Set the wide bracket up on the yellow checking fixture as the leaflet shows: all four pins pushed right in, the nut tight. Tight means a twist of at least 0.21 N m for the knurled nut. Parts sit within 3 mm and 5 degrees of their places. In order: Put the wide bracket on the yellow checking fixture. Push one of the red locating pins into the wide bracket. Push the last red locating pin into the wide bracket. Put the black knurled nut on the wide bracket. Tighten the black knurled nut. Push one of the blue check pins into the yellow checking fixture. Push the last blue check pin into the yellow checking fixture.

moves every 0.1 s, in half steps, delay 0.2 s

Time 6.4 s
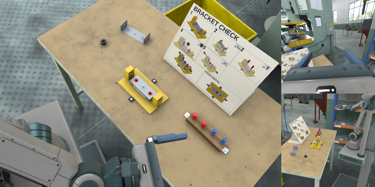C562 R533642280598509519519500402110e398609299

hold
B495500500
B482500500
B465500500
B454500500
B453500500
B462500500
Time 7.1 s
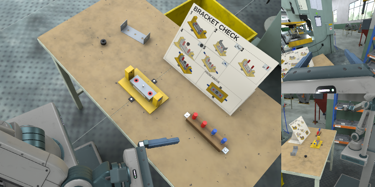C562 R523642274598509519519500402110e388609294

B478500500
hold
hold
hold
hold
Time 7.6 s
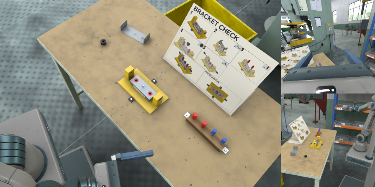C562 R514642270598509519520500402110e379609289

hold
hold
hold
hold
hold
R505506507498498502500
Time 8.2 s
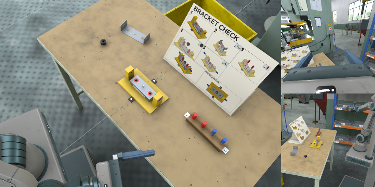C562 R514642270598509519520500402110e379609289

R515516522497496508500
R530532544496492515500
R541548567493490521500
R550564588489488526500
R555578606486486532500
R559592623483484535500
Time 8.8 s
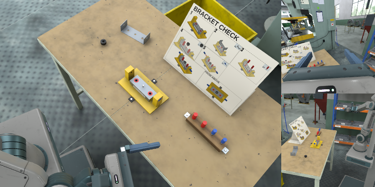C562 R521649280595521524525499403110e387607291

R559604635479482535500
R553612650474482534500
R547618663474482530500
R538620676473482524500e603518557
R530622686474482520500e603526561
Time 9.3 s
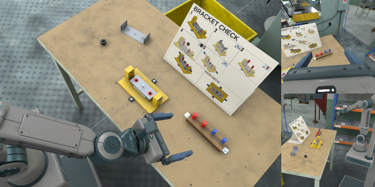C562 R536677317578554530542490410110e410607300

R519618695478480513500e600534567
R503612710485478506500e593542574
R486608718490476499500
R468600720497476496500e577554578
R450592721506474497500e569558577
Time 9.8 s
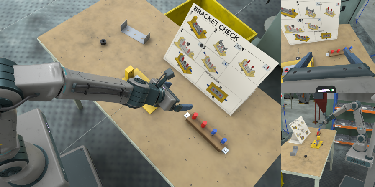C562 R540704362567567532557481420110e435617318

R435580717514474496500e558560573
R421570703518474498500e551562566
R412558684522476499500e543560561
R411548660523480503500e534556554
R414538635523482503500e527550547
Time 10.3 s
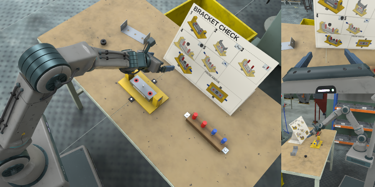C562 R523728420559562553574486434110e448632337

R422526610521484503500e521542537
R437518583517488504500e516534528
R455510557513492504500e513524518
R474506530508496503500e507516509
R491500511
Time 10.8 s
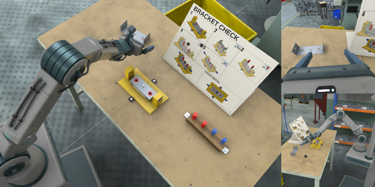C562 R505735446550554568581499442110e452642347

hold
hold
hold
R500500498
R500500498500500500460
R502506502500500500460
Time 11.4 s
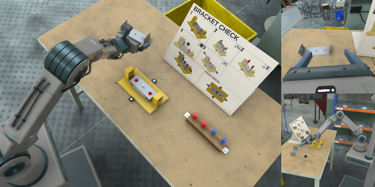C562 R504735447549553569582500442110e453642347

R506516503500500500460
R511532509500500500465
R518542514500500500468
R521548519
R524542525
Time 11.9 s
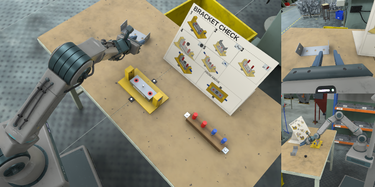C562 R506740449549553569582500442026e456647349

R519530524
R515520520
R510510513
hold
hold
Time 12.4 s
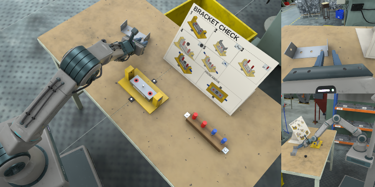C562 R510748454549553569582500442026e459656354

R500498498500500500474
hold
R500500500
hold
hold
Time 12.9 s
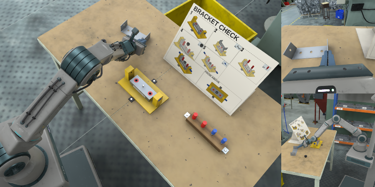C562 R510748454549553569582500442002e459656354

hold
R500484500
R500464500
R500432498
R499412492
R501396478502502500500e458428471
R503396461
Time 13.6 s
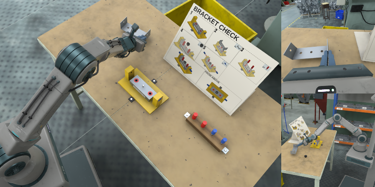C562 R510737454549553569582499442002e455648352

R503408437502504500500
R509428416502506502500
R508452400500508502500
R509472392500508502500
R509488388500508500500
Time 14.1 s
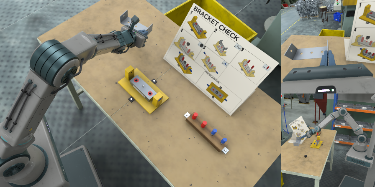C562 R512715434552553567579500438000e447631337

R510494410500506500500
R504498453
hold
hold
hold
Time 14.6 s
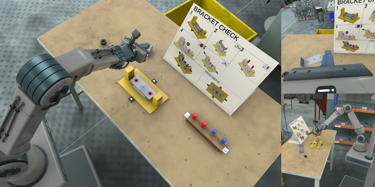C562 R513714420554553565577500436000e447625324

R485498506502496500500
R464500515504492497500
R437506527505486495500
R416514538507482495540
R403528544509480495540
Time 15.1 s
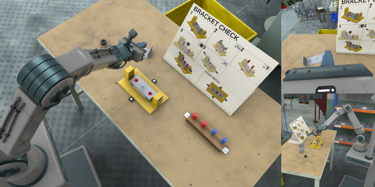C562 R504715424551550570581500441000e448625323

R399540544509478495540
R403556542509478495510e533538534
R413566540509480495500
R434578535508486497500
R460580530504490497500
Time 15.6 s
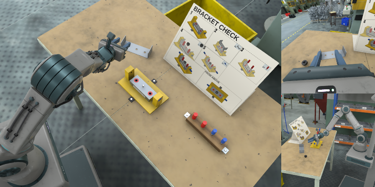C562 R481727435540542581590500456044e455633330

R482566519
R495544511
R501520504502500500500
hold
hold
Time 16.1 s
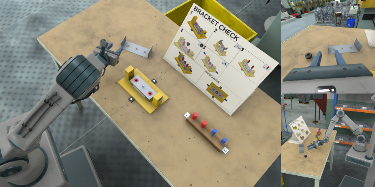C562 R477740438538541583591500459044e462645337

hold
R500500500
R503506506500500500492
R506516515
R512526527498500500490
R517534538
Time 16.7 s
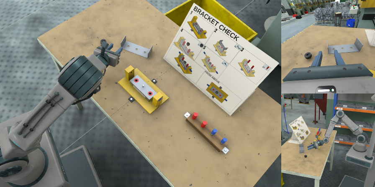C562 R478741439538540583591500459036e463647338

R518530540
R517524534
R511512521
R503504510
R500500502
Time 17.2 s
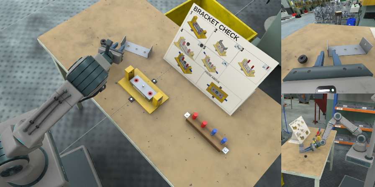C562 R482747448538541583591500459026e466655344

hold
R500500498500500500474
hold
hold
hold
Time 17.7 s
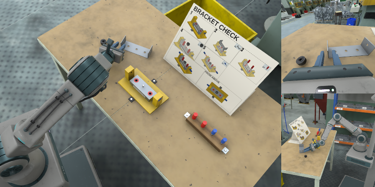C562 R482748448538541583591500459002e466655344

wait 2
R502488500
R500476500e488480498
R500460500e481468493
R498454498e480464489
R500458500e484470488
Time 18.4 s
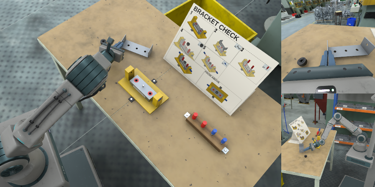C562 R482744448537542583591501459002e464651343

R502470500e489480493
R502484500502500498500
hold
hold
hold
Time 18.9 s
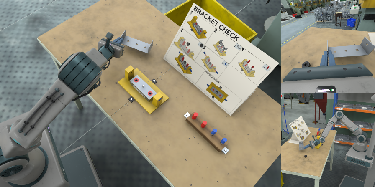C562 R482738448537541583591500459002e462647341

R500482500
R500462498
R502432486500502498500
R504414471499506496500
R509412444500512498500
R515424419502518498500e438422444
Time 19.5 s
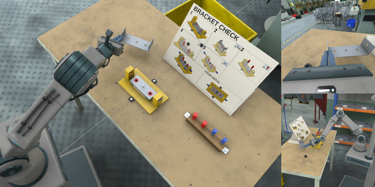C562 R482729447538541583591500458002e456638336

R520446398500522498500
R523462388500526498500
R522474384500526498500
R524482382500526498500
R523494386500526498500
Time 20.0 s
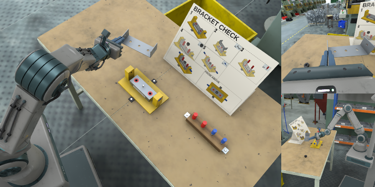C562 R487713421554541573581500441002e442622322

R522510394500524498500
R517536415500520498500
R514556438500514500500
R508558467
R504544487
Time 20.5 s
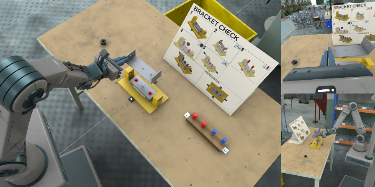C562 R491718398567541562569500427002e440619316

R500522498
hold
hold
hold
hold
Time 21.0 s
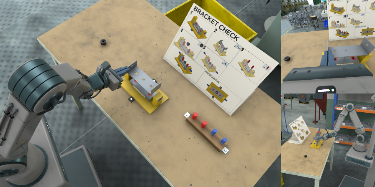C562 R492724396567541562568500427002e445622318

R500510500500502498500
R502524500
R502536500
R502540500498502498500
R500538498
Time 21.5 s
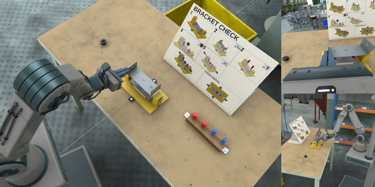C562 R492729396568541561567500426002e449625320

R500532500
R500526500e518520516
R500522498e516518514
R500520500e516516512
R500516498e516516510
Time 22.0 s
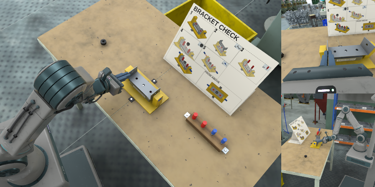C562 R492736396568541560567499425002e456632324

R500510500e509510507
Re503504504
hold
hold
R500500498500500500514
hold
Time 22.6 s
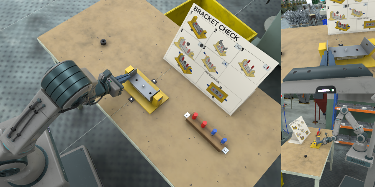C562 R492739396568541560567499425002e458634325

hold
hold
hold
hold
R500500500
hold
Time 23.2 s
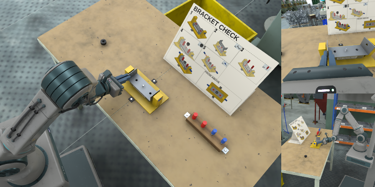C562 R492739396568541560567499425016e458634325

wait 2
R491490491
R481476482
R478450471500502500500
R487432461500506500526
R525436450498516502500
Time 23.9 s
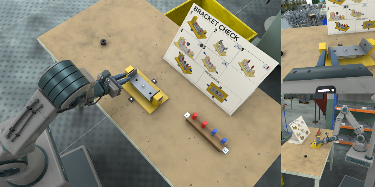C562 R490736394568541560567499425016e453629322

R567454440499524506500
R598476438499530508500
R604488437497532508500
R605494439497534506500
R605496439497534506500
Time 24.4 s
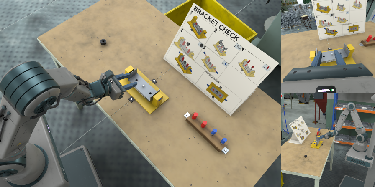C562 R502724380576545547552501415042e443620313

R604496437497532506500
R604494437499532506500
R602494437499534506500
R603498439497534508500
R601504442497532508500
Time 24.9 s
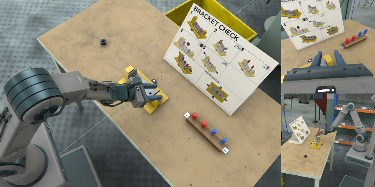C562 R529723364583550523526501403042e447622311

R597512444499530506500
R585532454499524504500e545538522
R568546464499518504500e549544521
R542548480498512502500
R521536491
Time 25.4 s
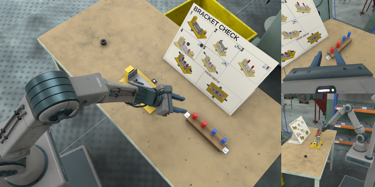C562 R552727351583555502502501400042e457630315

R506520499
hold
hold
hold
R506512499
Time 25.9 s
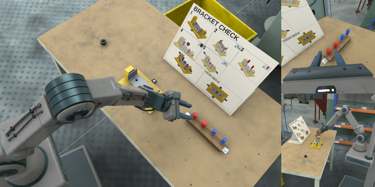C562 R557733349583556498498500400042e461634316

R516526500
R528536498
R534536499
R532528498
R526520498
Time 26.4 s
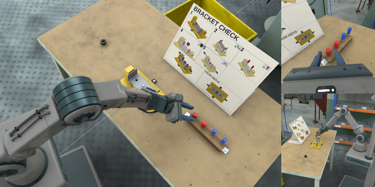C562 R561739349583556498498500400042e466639317

R514510500
hold
hold
R498500500500500500460
R500500500500500500460
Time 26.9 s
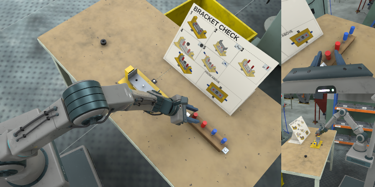C562 R565742349583556498498500400040e469642317

R500500500500500500475
hold
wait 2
R500484500
R500466500
R498442500500498500500
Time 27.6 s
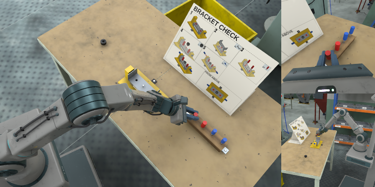C562 R565741349583556498498500400017e468642317

R492426503
R478414513500492500500
R457412528500484500500
R433428541500476500500
R417452554500470500500
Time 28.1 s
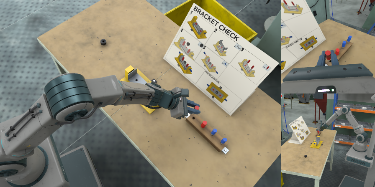C562 R559721353583556505506500400017e457630315

R405476561500466500500
R402492564500464500500
R400500564500464500500
R402504562500464500500
R407512559500466500500
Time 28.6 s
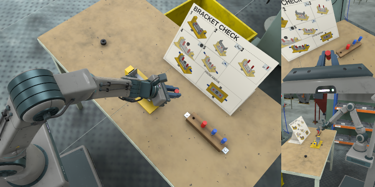C562 R537717367579556526531500405017e445621310

R414526552500468500500
R435546541502476500500
R457558528502484500500
R480556515
R493540505
